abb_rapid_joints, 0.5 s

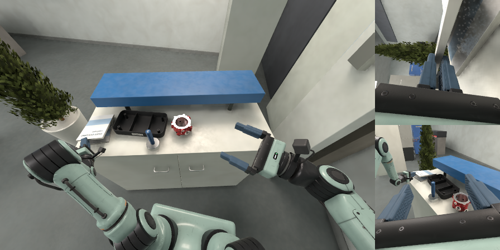R joints -24 -31 -18 132 64 55 66, 251 -74 1271, 37 93 -7, 92 -35 20, 94. L joints 48 25 -22 121 -27 -71 101, 285 650 960, 75 65 -13, -10 -8 -99, 12. Torso joints 337. Camera 28 15 1615, 59 12 -80, 20 -98 0
T_ROB_R: MoveAbsJ [-23.5,-30.7,-17.9,132.2,63.7,54.7,66.2], vmax, fine, tool0;
T_ROB_R: g_MoveTo 94.0;
T_ROB_L: MoveAbsJ [48.0,25.1,-21.8,121.2,-27.2,-71.2,101.1], vmax, fine, tool0;
T_ROB_L: g_MoveTo 11.5;
Set_torso [337.2];

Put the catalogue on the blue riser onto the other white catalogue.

T_ROB_L: MoveAbsJ [46.7,22.9,-22.1,121.7,-27.2,-62.9,102.1], vmax, fine, tool0;
T_ROB_L: g_MoveTo 0.0;
